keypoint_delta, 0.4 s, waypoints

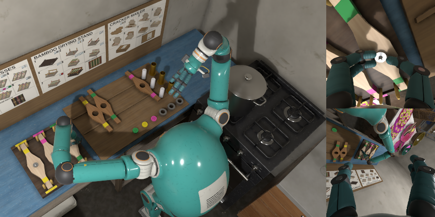R 172 964 743, -53 75 -41, -6 -51 -86, 126, tips 0 -75 146, 12 74 147, -12 74 147. L -303 1559 745, 0 100 1, 100 0 8, 19, tips 0 20 130, 12 -16 131, -12 -16 131. Base. Camera 1600, 11 83 54, 99 -13 0

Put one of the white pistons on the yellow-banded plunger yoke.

R500500500i500500500m500500500 L500500500518500501482500498t500508500i500490500m500489499 B500500500
